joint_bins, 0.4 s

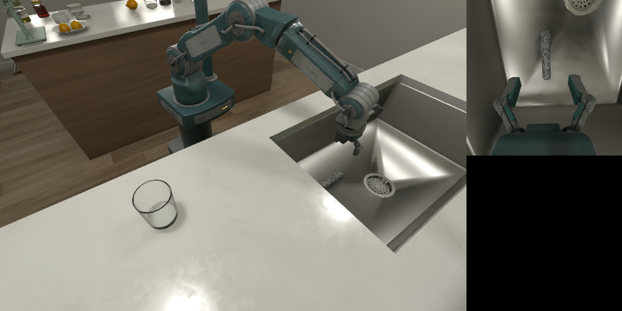R joints -10 52 63 20 60 99, 669 173 893, 4 31 -95, 99 -14 0, 60. Base. Camera 817 -407 1399, -52 42 -74, 64 76 -2

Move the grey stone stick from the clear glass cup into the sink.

128 116 115 124 152 137 218 128 128 128
